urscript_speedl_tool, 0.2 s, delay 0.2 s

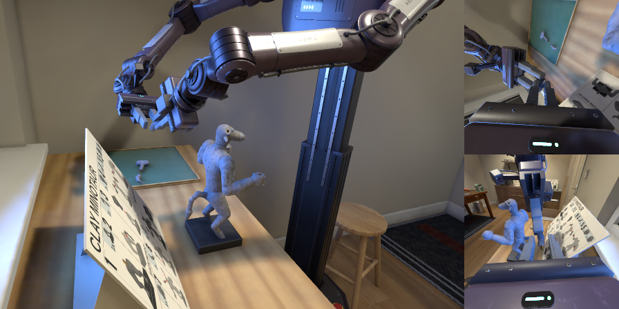R -181 217 740, 52 23 -82, -82 -14 -56, 27. L -157 206 719, -57 60 57, 33 79 -51, 11. Base. Camera 474, 3 36 93, 100 -8 0

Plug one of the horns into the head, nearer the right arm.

speedl(in_tool([0.003, 0.000, -0.039, 0.00, 0.00, 0.00]), a=5) # right
rq_move(192) # right
speedl(in_tool([0.000, 0.000, 0.000, 0.00, 0.00, 0.00]), a=5) # left
rq_move(255) # left
set_base([0.000, 0.000, 0.00])
